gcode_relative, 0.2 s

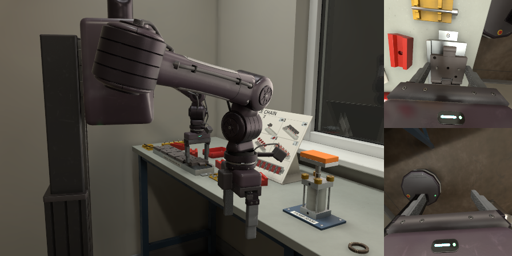R 283 -369 138, -1 0 -100, 7 -100 0, 110. L 377 453 58, -1 0 -100, -96 -28 1, 84. Base. Camera 31 -1068 471, 20 96 -17, 98 -21 0

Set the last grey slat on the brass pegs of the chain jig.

T2 G91 G1 X-0.4 Y0.0 Z-4.1 A0.0 B0.0 C0.0 S73.6
